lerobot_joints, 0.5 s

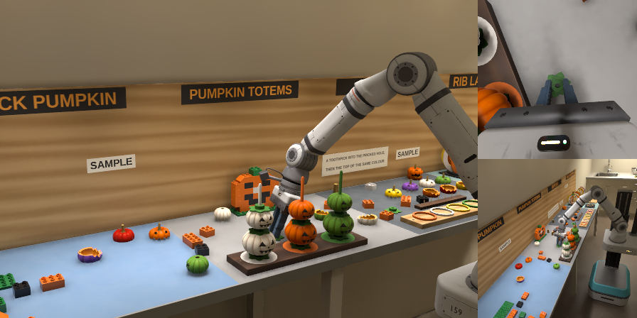R joints 67 33 103 28 34 -74, 338 -512 818, 33 -9 -94, -27 -96 0, 22. Torso joints 385. Base. Camera 1152 578 1334, -52 -82 -22, -84 54 1
{"j1.pos": 67.5, "j2.pos": 33.0, "j3.pos": 103.3, "j4.pos": 28.5, "j5.pos": 34.4, "j6.pos": -74.1, "grip.pos": 20, "t1.pos": 384.6, "forward.pos": 0.0, "left.pos": 0.0, "turn_left.pos": 0.0}

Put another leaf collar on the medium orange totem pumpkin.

{"j1.pos": 67.1, "j2.pos": 27.7, "j3.pos": 102.3, "j4.pos": 24.5, "j5.pos": 39.6, "j6.pos": -67.9, "grip.pos": 16, "t1.pos": 384.6, "forward.pos": 0.0, "left.pos": 0.0, "turn_left.pos": 0.0}
